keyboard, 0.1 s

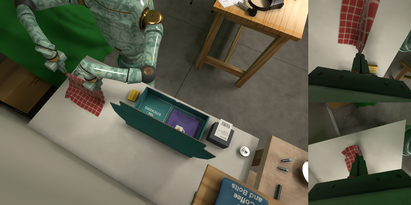R -532 921 600, -1 100 0, 48 0 88, 2. L -306 920 477, 0 100 0, 47 0 88, 2. Base. Camera 1864, 2 92 39, 100 -2 0

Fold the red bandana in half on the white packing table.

R> d4 f8 w8 x2 L> d4 f8 w8 x2
